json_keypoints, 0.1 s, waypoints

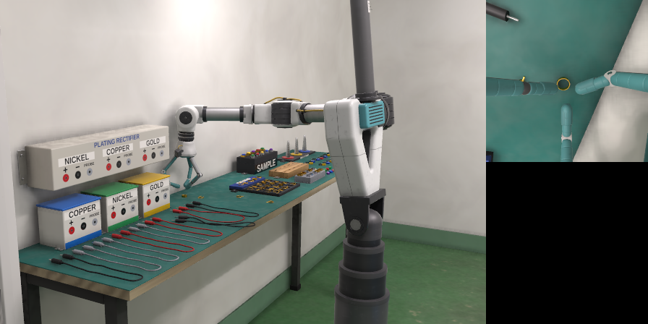R 742 -56 14, 7 2 -100, 98 -16 7, 26, tips 0 -19 168, 17 9 167, -17 9 167. Base. Camera -594 1527 542, 55 -81 -19, -83 -56 0
{"arm": {"points": [733.8, -59.1, 133.2, 719.9, -52.8, 12.0, 764.9, -60.1, 15.1], "thumb": [0.0, -19.5, 167.6], "index": [16.7, 9.2, 167.2], "middle": [-16.8, 9.3, 167.3]}, "base": [0.0, 0.0, 0.000]}

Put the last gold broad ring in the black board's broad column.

{"arm": {"points": [733.6, -58.7, 118.5, 719.7, -53.2, -2.7, 764.9, -60.8, 0.4], "thumb": [0.0, -19.1, 167.6], "index": [16.8, 9.2, 167.1], "middle": [-16.9, 9.3, 167.2]}, "base": [0.0, -0.9, 0.000]}
